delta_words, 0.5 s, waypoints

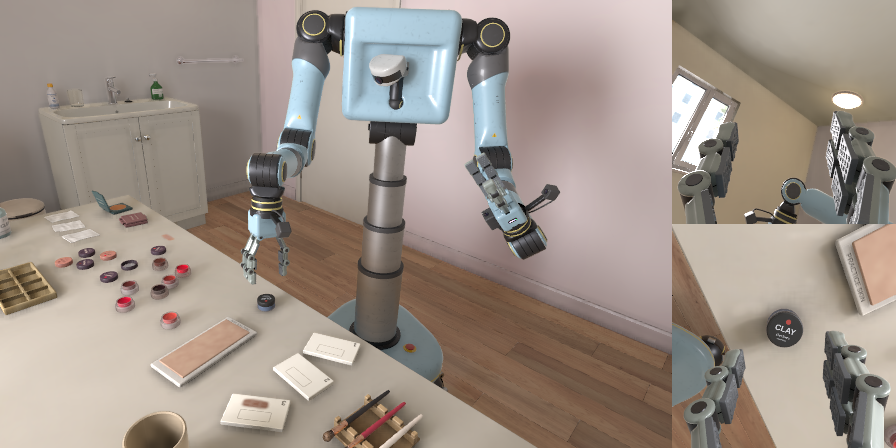R -134 499 839, -2 99 -11, -86 -7 -51, 62. L 296 252 838, -63 -74 -22, -5 -25 97, 70. Camera 579, 1 41 91, 100 -3 0

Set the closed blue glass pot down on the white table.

R right 4 up 32 away 26 tipnear 8 tipleft 1 L up 1 tipaway 0
